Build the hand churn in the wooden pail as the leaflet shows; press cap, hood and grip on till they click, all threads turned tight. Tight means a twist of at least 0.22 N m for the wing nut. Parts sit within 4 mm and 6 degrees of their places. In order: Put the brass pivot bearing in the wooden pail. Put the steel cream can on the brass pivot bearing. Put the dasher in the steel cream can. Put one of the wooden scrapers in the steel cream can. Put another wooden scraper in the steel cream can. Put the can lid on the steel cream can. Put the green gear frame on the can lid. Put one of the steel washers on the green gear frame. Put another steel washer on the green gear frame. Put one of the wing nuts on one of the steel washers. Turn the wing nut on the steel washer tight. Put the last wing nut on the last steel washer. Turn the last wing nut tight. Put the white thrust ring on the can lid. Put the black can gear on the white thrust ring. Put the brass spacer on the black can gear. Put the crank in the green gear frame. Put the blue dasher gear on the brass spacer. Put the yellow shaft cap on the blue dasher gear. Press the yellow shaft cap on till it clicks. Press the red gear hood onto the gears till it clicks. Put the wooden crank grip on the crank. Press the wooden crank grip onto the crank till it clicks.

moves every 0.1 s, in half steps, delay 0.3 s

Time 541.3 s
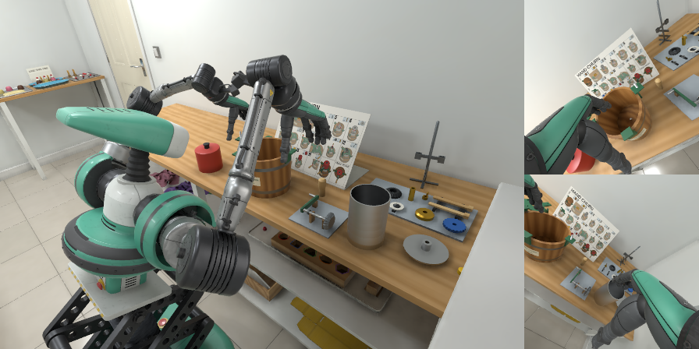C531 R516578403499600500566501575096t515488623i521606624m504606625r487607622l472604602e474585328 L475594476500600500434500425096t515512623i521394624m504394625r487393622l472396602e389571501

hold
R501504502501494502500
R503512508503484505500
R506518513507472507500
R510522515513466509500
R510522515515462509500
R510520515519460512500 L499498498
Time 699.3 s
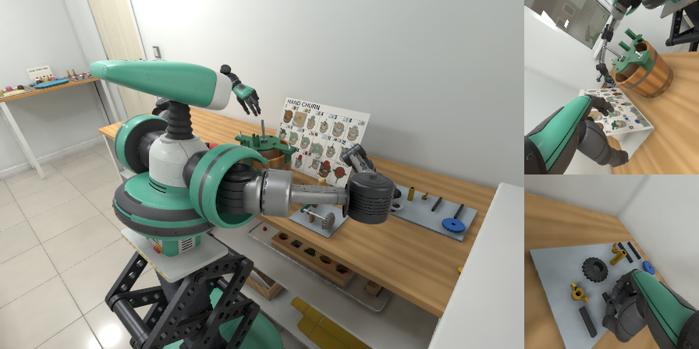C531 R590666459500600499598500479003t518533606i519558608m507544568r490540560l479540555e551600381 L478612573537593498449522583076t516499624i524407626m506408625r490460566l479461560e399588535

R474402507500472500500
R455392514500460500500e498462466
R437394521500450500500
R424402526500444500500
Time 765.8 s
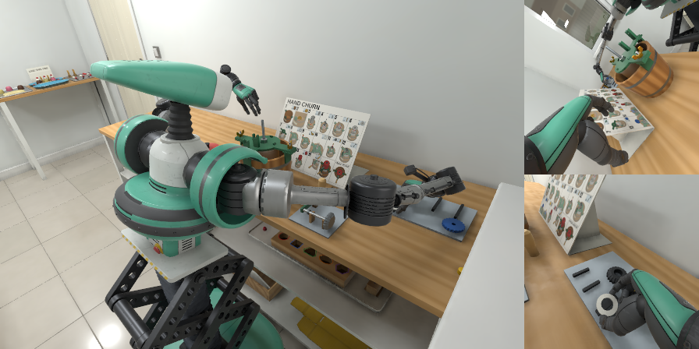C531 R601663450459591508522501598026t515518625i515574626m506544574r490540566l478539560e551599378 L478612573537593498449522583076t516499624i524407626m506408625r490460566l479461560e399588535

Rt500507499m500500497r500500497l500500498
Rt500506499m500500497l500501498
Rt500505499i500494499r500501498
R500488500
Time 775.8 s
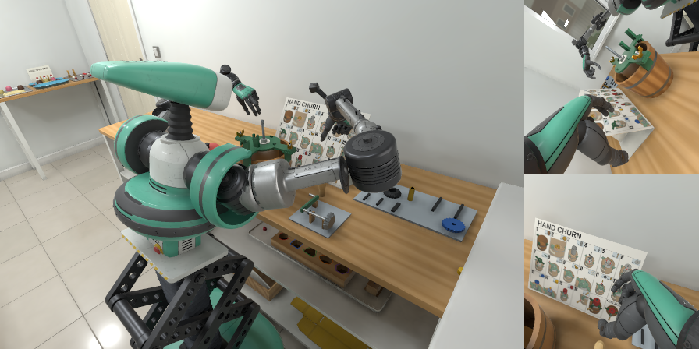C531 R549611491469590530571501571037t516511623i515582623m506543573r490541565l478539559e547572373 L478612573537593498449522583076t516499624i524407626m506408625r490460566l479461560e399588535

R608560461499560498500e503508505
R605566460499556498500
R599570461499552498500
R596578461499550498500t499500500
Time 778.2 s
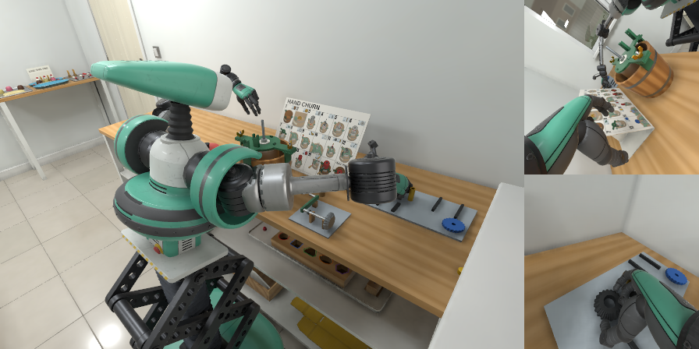C531 R604664471509591541598500478038t514511613i515583615m506543574r490540566l479539560e551588381 L478612573537593498449522583076t516499624i524407626m506408625r490460566l479461560e399588535

Rt499501502i500497501
Rt498501502i500493500m500500498r500500498l500500498
Rt499503502i501491498m500500497r500500497l500500497
R500500500500498500500i501494499m500500497r500500497
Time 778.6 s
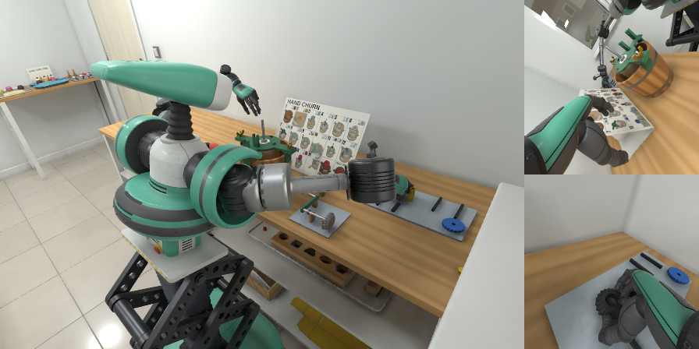C531 R604665472509591540598500479033t517515608i515582610m506543574r490540566l479539560e552588382 L478612573537593498449522583076t516499624i524407626m506408625r490460566l479461560e399588535

Rm500500497r500500497l501500497
Rt500506499m500500497r500500497
R500498500m500500497r500500497l501501498
R500480500m500500497r500500497l500500498
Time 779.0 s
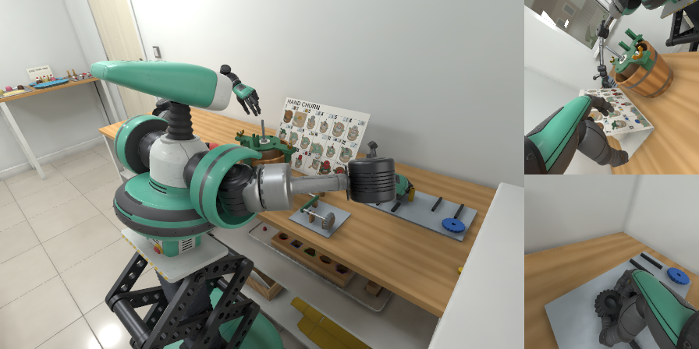C531 R605665471509591541598500479033t515513610i515579610m506544572r490540564l479539557e552588382 L478612573537593498449522583076t516499624i524407626m506408625r490460566l479461560e399588535

R497456502
R482432509502492499500m500500497r500501497l500500498
R463418516500482500500e494468475
R444412524500472500500m500500497l500501499
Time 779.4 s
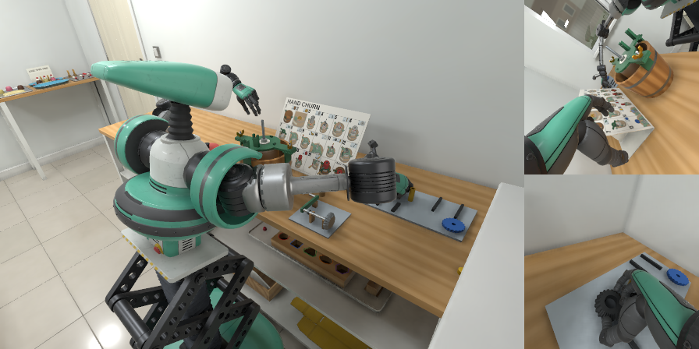C531 R605663472509591541598500479033t515514610i515580611m506544567r490540560l479539554e551588381 L478612573537593498449522583076t516499624i524407626m506408625r490460566l479461560e399588535

R428412531500464500500
R417418533500458500500m500501498r500501499l500501499
R413420534500454500500
R410424533500450500500
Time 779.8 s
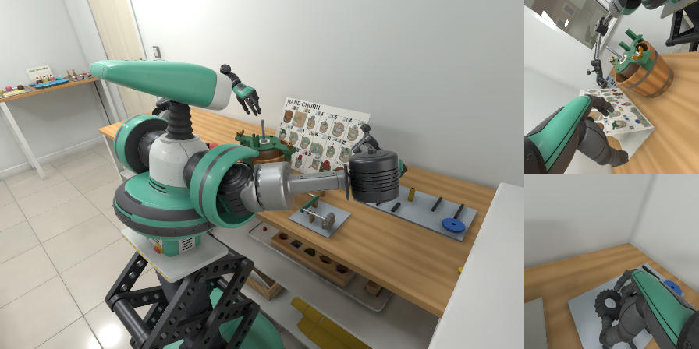C531 R596646475503591542600500493033t515514610i515580611m506544564r490541557l479540552e550583376 L478612573537593498449522583076t516499624i524407626m506408625r490460566l479461560e399588535

R407426533500448500500r499501499l500501499e490478485
R406428531500446500500
R406428531501444502500
R405432529499442503500
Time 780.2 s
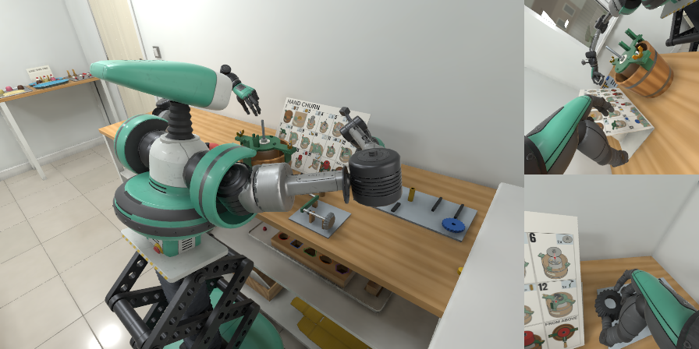C531 R580633481492591541598499521034t515514610i515580611m506545563r490542557l478541551e549580371 L478612573537593498449522583076t516499624i524407626m506408625r490460566l479461560e399588535

R403434530499440503500
R403436530500440500500e499480522
R403436530501442502500e499476529
R399436531501442502500e499474536
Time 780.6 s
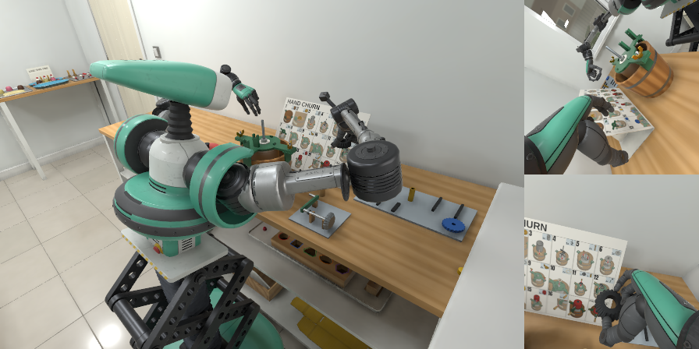C531 R558617488475591533580500561034t515514610i515580611m506545563r490542556l478542551e548576370 L478612573537593498449522583076t516499624i524407626m506408625r490460566l479461560e399588535

R396438530501442502500
R395440528500444500500
R392444528498448501500
R389446527499450503500
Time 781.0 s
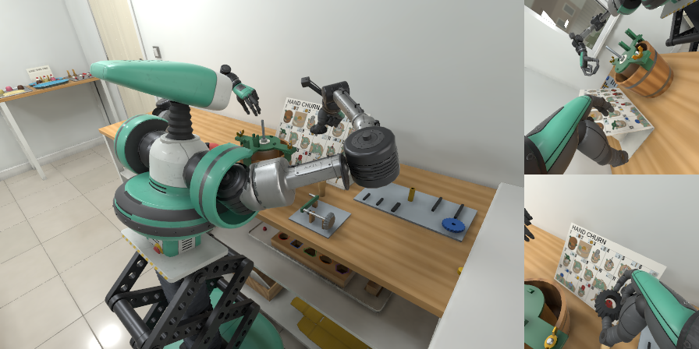C531 R537604493464591520549500587034t515514610i515580611m506545563r490542556l478542551e548571376 L478612573537593498449522583076t516499624i524407626m506408625r490460566l479461560e399588535

R389448527501452502500e491478567
R388454526501458502500e486476568
R389462523500464500500e482476566
R403482519500470500500e484486557
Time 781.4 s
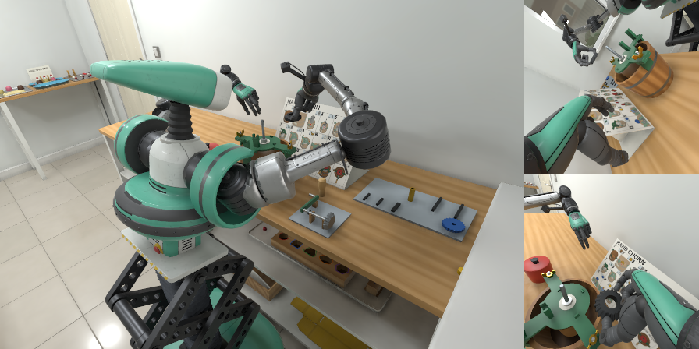C531 R515593498458591505514501599034t515514610i515580611m506545563r490542556l478542551e547568388 L478612573537593498449522583076t516499624i524407626m506408625r490460566l479461560e399588535

R424502515501478502500
R453522508501488502500
R478530502501494502500
R494522499
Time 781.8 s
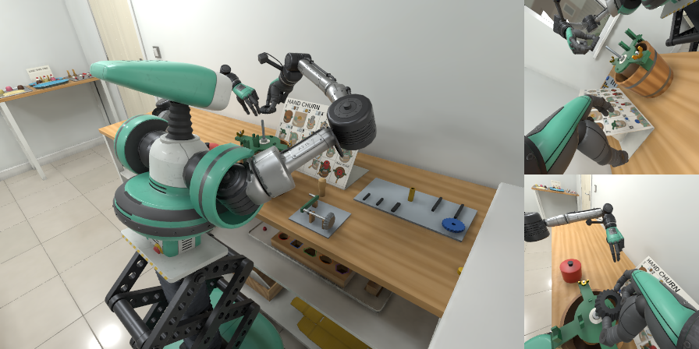C531 R494587502459591495489501599034t515514610i515580611m506545563r490542556l478542551e544563401 L477612573537593498449522583076t516499624i524407626m506408625r490460566l479461560e399588535

hold
hold
hold
R501508502500500496500
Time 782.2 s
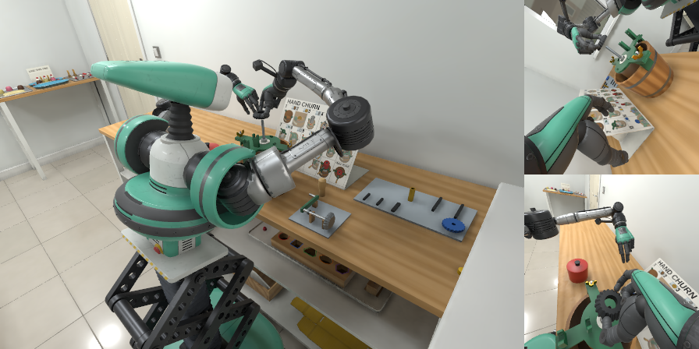C531 R490592503458591494485500599034t515514610i515580611m506545563r490542556l478542551e544565404 L478612573537593498449522583076t516499624i524407626m506408625r490460566l479461560e399588535

R503522501498500494500
R502542499
R500560500e506514498
R500572500e508518495
R500574500
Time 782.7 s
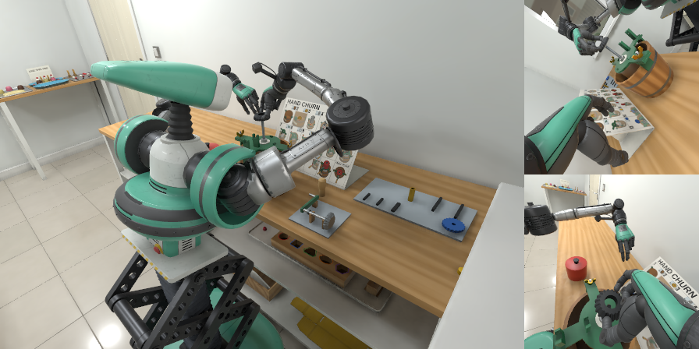C531 R490595503460592493485501599034t515514610i515580611m506545563r490542556l478542551e544565404 L478612573537593498449522583076t516499624i524407626m506408625r490460566l479461560e399588535

R502562499
R500544500
R499522498
hold
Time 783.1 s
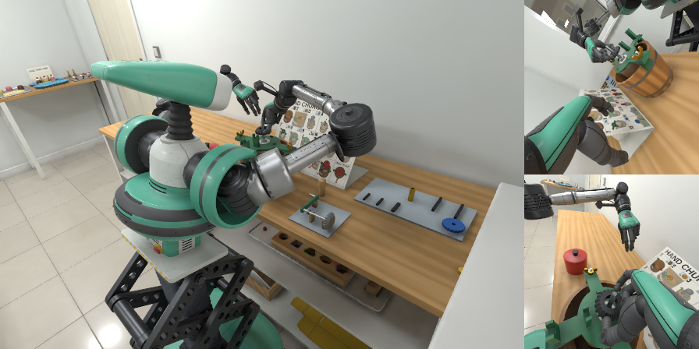C531 R490609503460592493485501599034t515514610i515580611m506545563r490542556l478542551e546569404 L478612573537593498449522583076t516499624i524407626m506408625r490460566l479461560e399588535

hold
R500498500
hold
hold
R500504500
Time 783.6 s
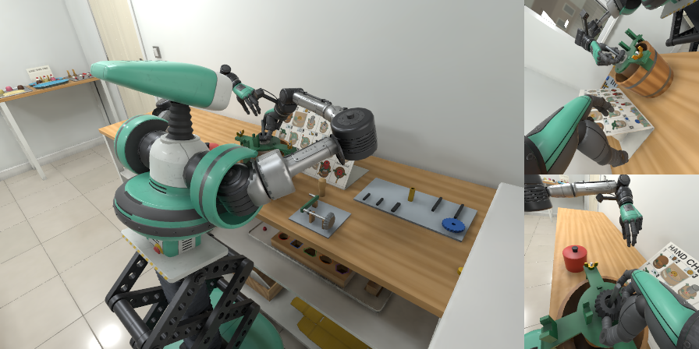C531 R490613503460592493485501599034t515514610i515580611m506545563r490542556l478542551e547571404 L478612573537593498449522583076t516499624i524407626m506408625r490460566l479461560e399588535

R500510500501500497500
R500516500
R499516498t501505499r500501500
R499510498
Rt500503500i500499500m500500501l500500501
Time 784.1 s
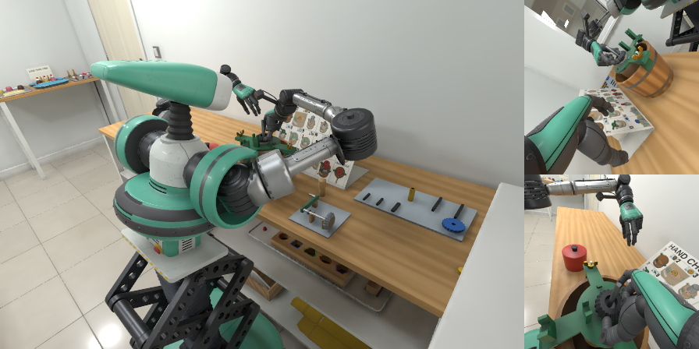C531 R490615503461592493485501599034t515514610i515580611m506545563r490542556l478542551e547572404 L478612573537593498449522583076t516499624i524407626m506408625r490460566l479461560e399588535

Rr500500501l501500501
Rm500500502l501500502
R500498500500500500500r500499501
R500498500
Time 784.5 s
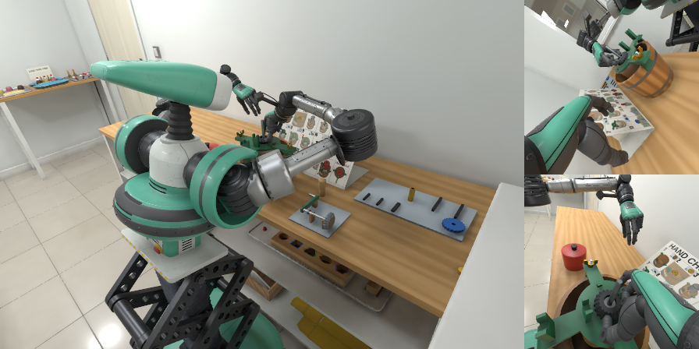C531 R490616503461592494485500599031t515515610i516577609m506545563r490543556l478542551e547572404 L478612573537593498449522583076t516499624i524407626m506408625r490460566l479461560e399588535

hold
Rt500502499r500500501l500499500
R500500500m500500501
hold
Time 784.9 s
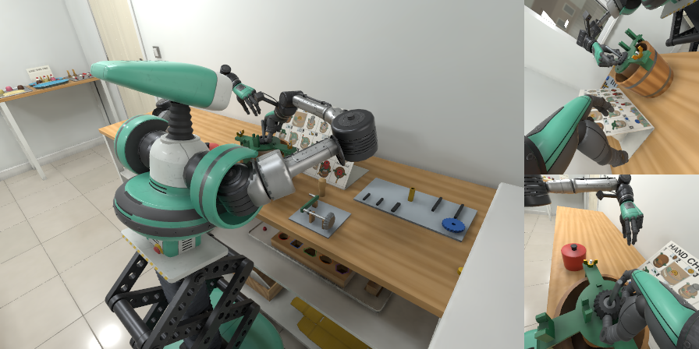C531 R491616503461592494485500599029t515516610i516577610m506545565r490542558l478542553e547572404 L478612573537593498449522583076t516499624i524407626m506408625r490460566l479461560e399588535

Ri500498499
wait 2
Rt500501500i500499500
Rt500500501i500501501
Rt500499502i500502503
Rt499498503i500503504
Rt499498504i500503504
Rt498497506i499503506
Rt500498503i499503504m500500502r500499502l500500501
Rt501497502i500502502m500499503r500500502
Rt499498501m500499503r500500502l500500502
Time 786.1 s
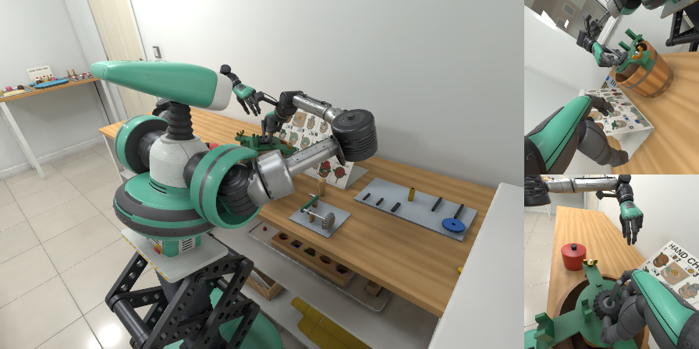C531 R491616503461592494485500599032t514515612i516579613m506545566r490542558l478541553e547572404 L478612573537593498449522583076t516499624i524407626m506408625r490460566l479461560e399588535

Rt500498501r500500502
R503490501
R508478502498500501500t501500500l501499501
R517460501i500501500m500500501r500499501l501499502
R526448500t501499499i500502500m500500503r500500502l501499503
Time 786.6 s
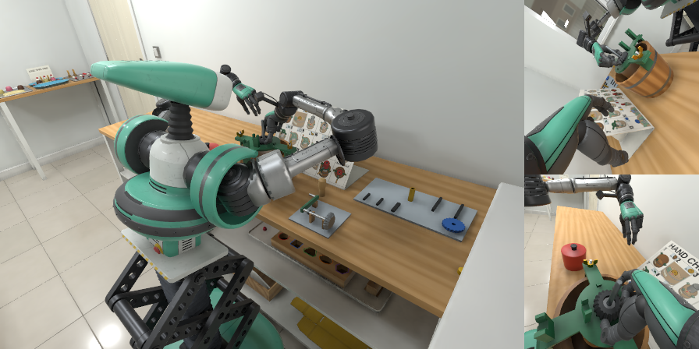C531 R491616503461592494485500599037t514511617i515582617m506544569r490542561l478541554e547572404 L478612573537593498449522583076t516499624i524407626m506408625r490460566l479461560e399588535

R532452499500502500500m500500504r500500502
R533468496500504500500t500498500r500500502
R526484496500504500500m500500502l500500502
Rr500499501
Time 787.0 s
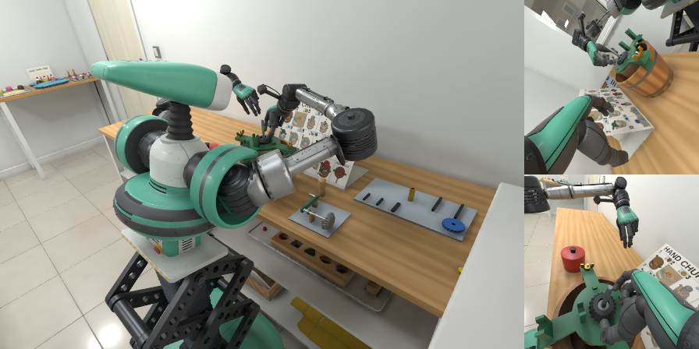C531 R494609504461592493485501599038t515511617i515583617m506544570r490541563l479539557e547571403 L478612573537593498449522583076t516499624i524407626m506408625r490460566l479461560e399588535

Rm500500501r500499501
Rr500499501
Rr500500501
Rt500499500i499502501
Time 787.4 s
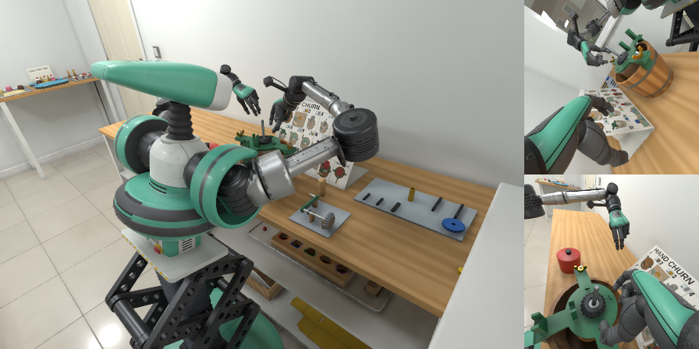C531 R499605503461592494488501599040t515509616i515584617m506543574r490541565l479539559e547571401 L478612573537593498449522583076t516499624i524407626m506408625r490460566l479461560e399588535

Rt501495504i499507505
Rt503488507i500515507
Rt500483506i500514506
Rt500486503i501512502
Rt501492500i501506499
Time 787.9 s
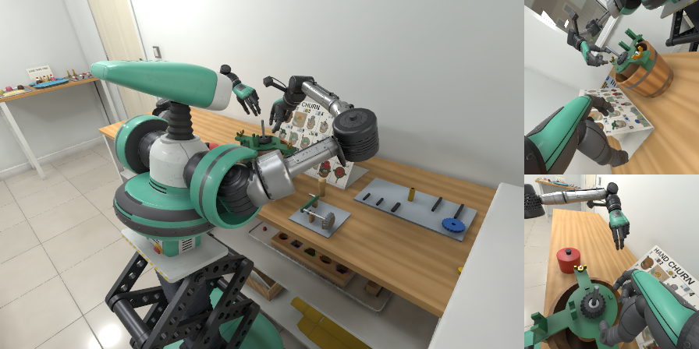C531 R499605503461592494487501599044t515507618i515587619m506543574r490540566l479539559e547571401 L478612573537593498449522583076t516499624i524407626m506408625r490460566l479461560e399588535

Rt499497499
Ri500502499
hold
hold
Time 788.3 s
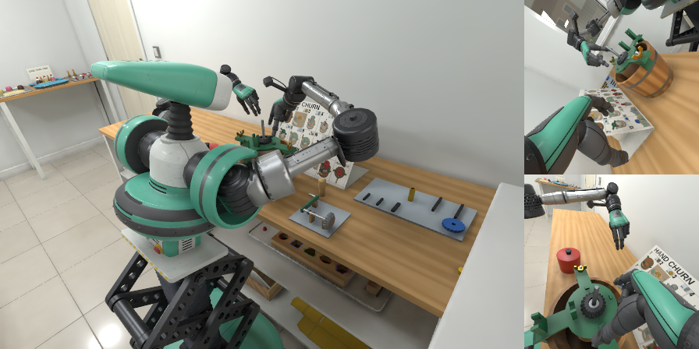C531 R499605503461592494487501599070t516489624i515603624m506543574r490540566l479539559e547571401 L478612573537593498449522583076t516499624i524407626m506408625r490460566l479461560e399588535

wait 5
R522498493500502500500t500508501i500499500
R547498485500506500500t500513501i500493500e506502468
R580498473502512499500t500516501i500490500e508504457
R600498468501516497500t500514500e510510444
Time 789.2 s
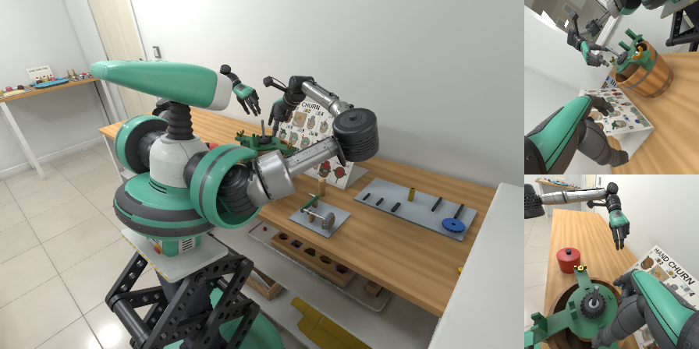C531 R499605503461592494487501599070t515488623i515601625m506543574r490540566l479539559e547571401 L478612573537593498449522583076t516499624i524407626m506408625r490460566l479461560e399588535

R616498462499520498500t500514500i500491499e509516440
R621504459499524498500t500513500i500489500e508520441
R624506457499526498500t500512500i500488500e504518439
R623510455501528497500t500510500i500488500e501514445
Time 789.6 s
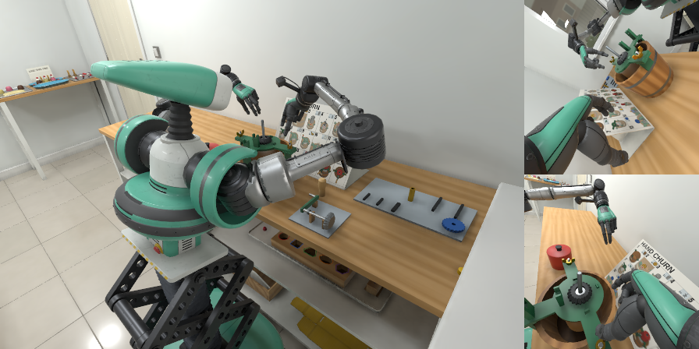C531 R513604499461592497495500600048t515505624i515591626m506543574r490540566l479539559e549572393 L478612573537593498449522583076t516499624i524407626m506408625r490460566l479461560e399588535

R620512455501530497500t500498500i500499500e499512449
R619518456499532498500t501513497i501485497m500500499r500500499l500500499
R619522456498532497500t500499500i500498500m500500501r499500500l501500500
R618528454498532497500t500502500i500496500m500500501r500500501
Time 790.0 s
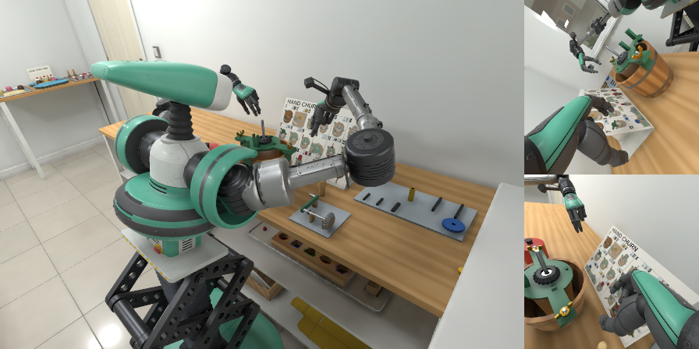C531 R538606491462593504513501599026t515520624i515577626m506543574r490540566l479539559e550576381 L478612573537593498449522583076t516499624i524407626m506408625r490460566l479461560e399588535

R616532455500532496500t500513497i501486497m500500499r500500499l501500500
R615536453501532497500t504536487i505465486m500500497r500500497l500500498e498510475
R613540455499530498500t500500501i500499500m500501500r501500500l500499500
R610544454499528498500t499485505i498517505m500500501r500500501l500500501
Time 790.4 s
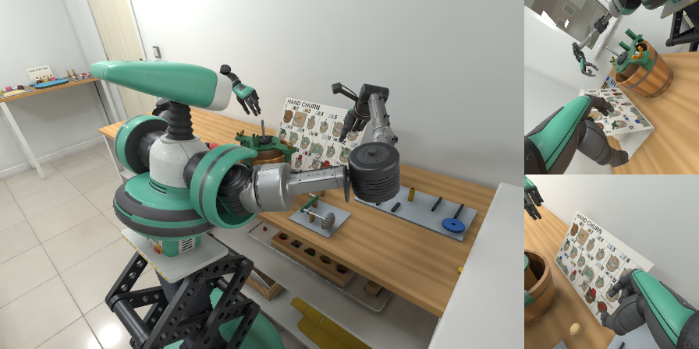C531 R562610482466593512534501594020t515523624i516571625m506543575r490540566l479539559e549580373 L478612573537593498449522583076t516499624i524407626m506408625r490460566l479461560e399588535

R609550455498526497500r500500502
R609556455498524497500t499492501
R605560457499522498500t500497500
R599566459499518498500
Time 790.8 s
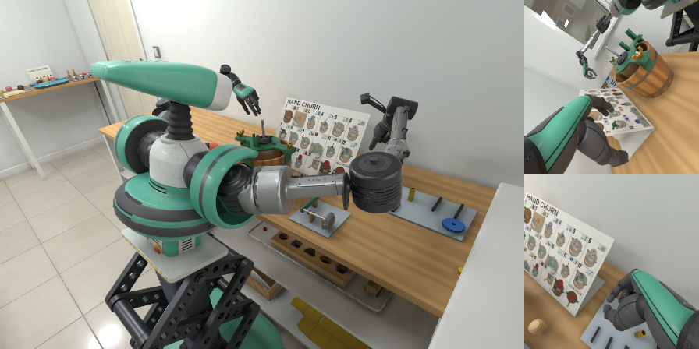C531 R586618473470594518553501585006t516532623i516562624m506544574r491540565l479539559e549582369 L478612573537593498449522583076t516499624i524407626m506408625r490460566l479461560e399588535

R588570463501512497500e505518523
R572572469
R543562482
R518550491
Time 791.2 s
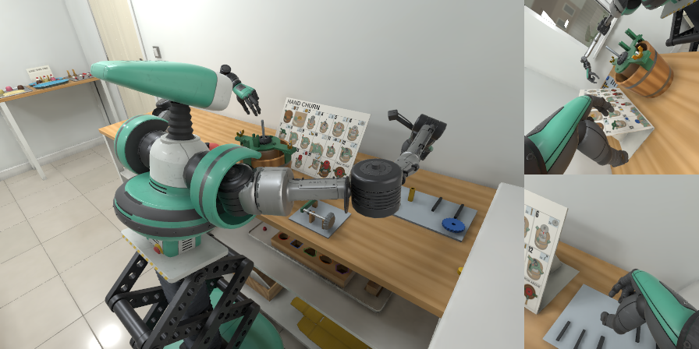C531 R607631465473594521566501576019t515523624i515570626m506544574r490540566l479539560e550587371 L478612573537593498449522583076t516499624i524407626m506408625r490460566l479461560e399588535

R502526499
hold
R498500501
hold
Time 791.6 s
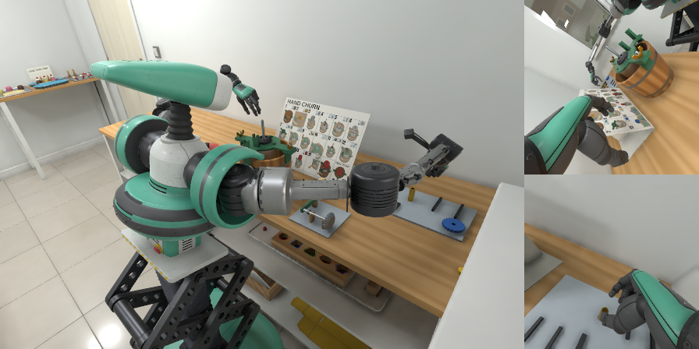C531 R618644460474594522567501574019t515523625i515570626m506544574r490540566l479539560e551591376 L478612573537593498449522583076t516499624i524407626m506408625r490460566l479461560e399588535

R500502500
R500512496
R498526494
R498538494
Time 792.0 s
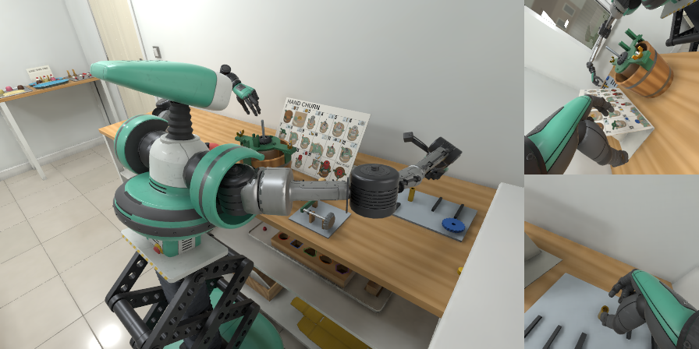C531 R618645460475594522567500574019t515523625i515570626m506544574r490540566l479539560e551592376 L478612573537593498449522583076t516499624i524407626m506408625r490460566l479461560e399588535

R499540498t500501500
R500532500
R500522500
R500510500
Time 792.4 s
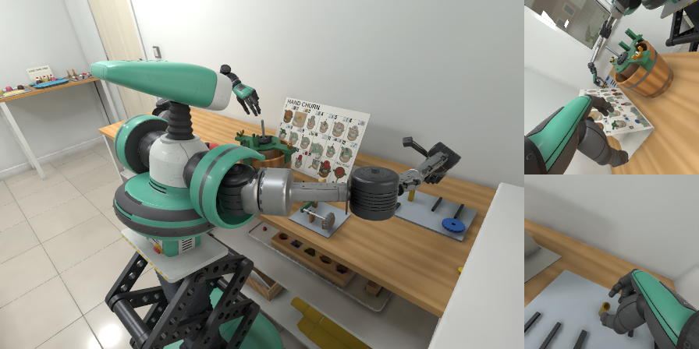C531 R617649460475594522567500574019t515523625i515570626m506544574r490540566l479539560e551593376 L478612573537593498449522583076t516499624i524407626m506408625r490460566l479461560e399588535

hold
hold
Rt500503500i500497500
Rt500505500i500495500
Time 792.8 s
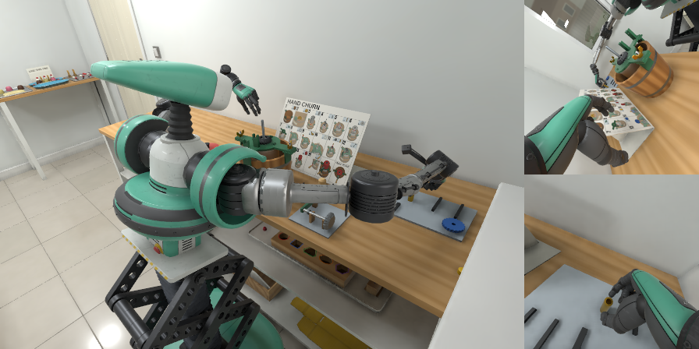C531 R617655459475594522567500574018t515524625i515570626m506544574r490540566l479539560e551595376 L478612573537593498449522583076t516499624i524407626m506408625r490460566l479461560e399588535

Rt500505500i500494500
Rt500505500i500494500
Rt500505500i500494500
Ri500494500
Rt500505500i501494500
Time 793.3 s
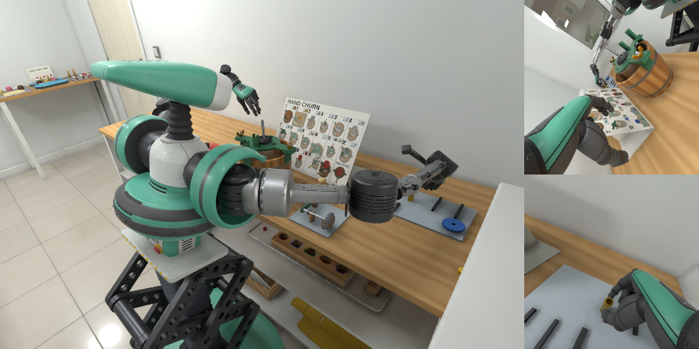C531 R617655460475594522567500574011t515529625i515565626m506543574r490540566l479539560e551595376 L478612573537593498449522583076t516499624i524407626m506408625r490460566l479461560e399588535

Rt500503499i501495499
Rt500508497i501492497m500500498r500500497l500500498
Rt500509496i501491496m500500497
Rt501512497i502490497m500500497r500500497l501500497
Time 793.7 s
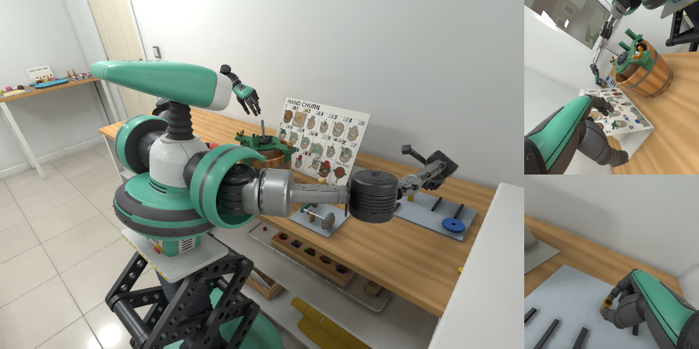C531 R617655460475594522567500574006t515532625i516561627m506543574r490540566l479539560e551595376 L478612573537593498449522583076t516499624i524407626m506408625r490460566l479461560e399588535

Rm500500497r500500497
Rm500500497r500500497l501501497
Ri501488496m500500497r500500497
Rm500500497r500500497l500500498
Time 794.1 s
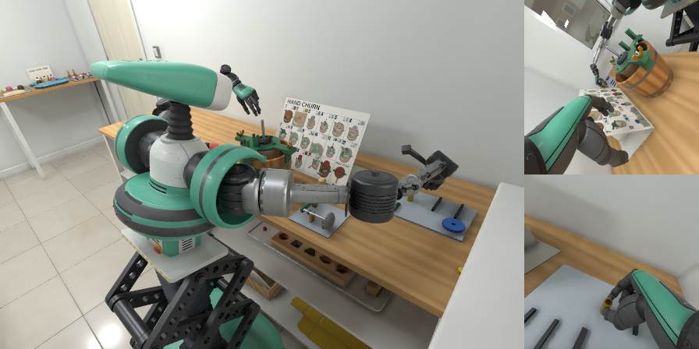C531 R617655460475594522567500574004t515533624i516560626m506544571r490540563l479539557e551595376 L478612573537593498449522583076t516499624i524407626m506408625r490460566l479461560e399588535

R500496500m500500497l500500498
R500478500t502511497m500500497r500501497l500500498
R497454502
R479434511m500500497l500501498e500468486
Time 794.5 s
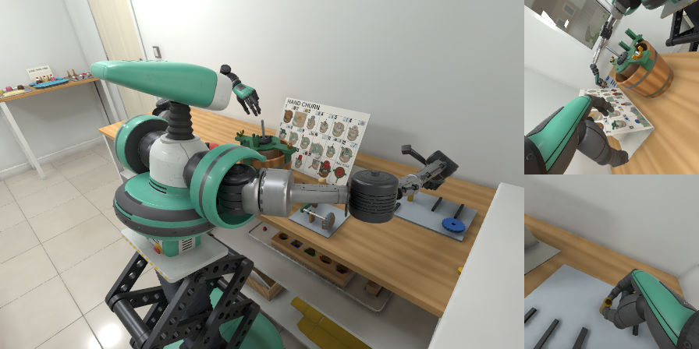C531 R617655460475594522567500574004t515533625i516560626m507544568r490540560l479540554e551595376 L478612573537593498449522583076t516499624i524407626m506408625r490460566l479461560e399588535

R455426526
R430426542m500501498r499501499
R413432553498502501500
R403438556
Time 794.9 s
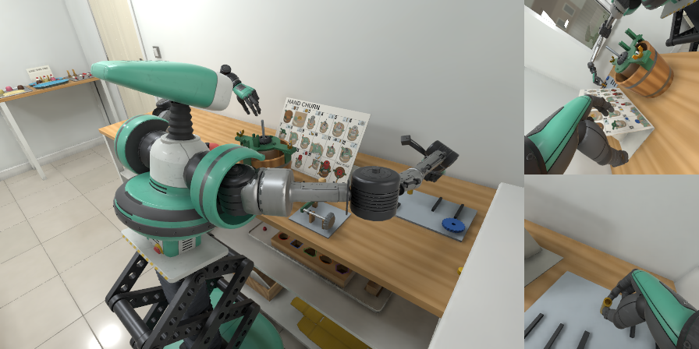C531 R615646461475594522567500574004t515533625i516560626m507544564r491541557l479541552e551592375 L478612573537593498449522583076t516499624i524407626m506408625r490460566l479461560e399588535

R399442557500504500500r500502499l500501500e494472487
R396446556501504502500e496470498
R394448557501504502500
R393450558
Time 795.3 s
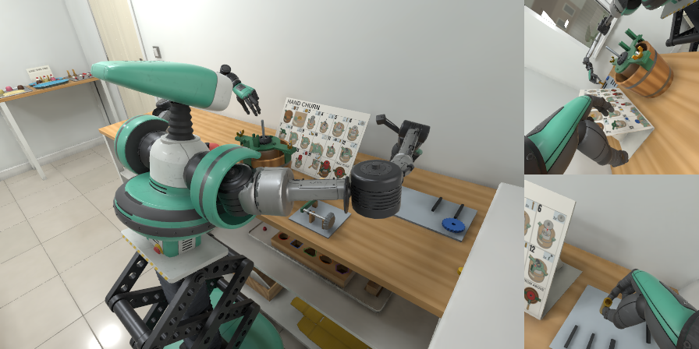C531 R598632471475594522568501573005t516533625i516560626m507545563r490542556l478541551e550586370 L478612573537593498449522583076t516499624i524407626m506408625r490460566l479461560e399588535

R393452558500504500500
R393454556499504503500e499464532
R391452557499506503500
R391454557
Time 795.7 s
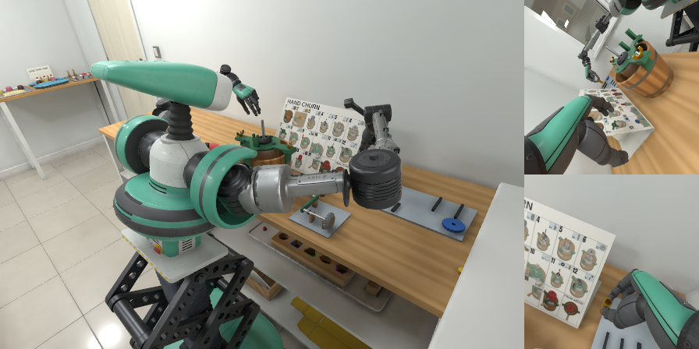C531 R579623482476594523570500571005t516533625i516560626m507545563r490543556l478542551e549581370 L478612573537593498449522583076t516499624i524407626m506408625r490460566l479461560e399588535

R391456557500504500500
R393456556500504500500
R391456557500506500500e485452566
R390456555e478448570
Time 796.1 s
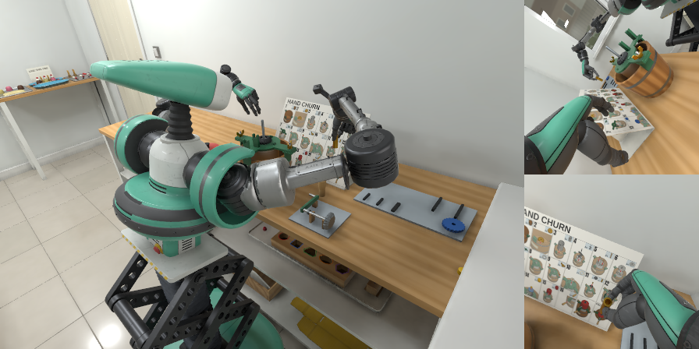C531 R554613494476594524573501569005t516533625i516560626m507545563r490543556l478542551e549573378 L478612573537593498449522583076t516499624i524407626m506408625r490460566l479461560e399588535

R389458556500504500500e471448575
R390456555501504502500e466454578
R390458555501504502500e460456582
R390456555501504502500e452458582
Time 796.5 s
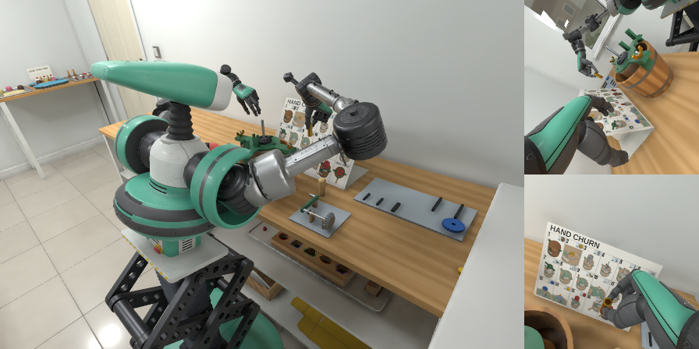C531 R532604506478594524575501566005t516533625i516560626m507545563r490543556l478542551e546565392 L478612573537593498449522583076t516499624i524407626m506408625r490460566l479461560e399588535

R390456555500504500500e444460583
R397462551e441466575
R408464546500502500500
R430470535
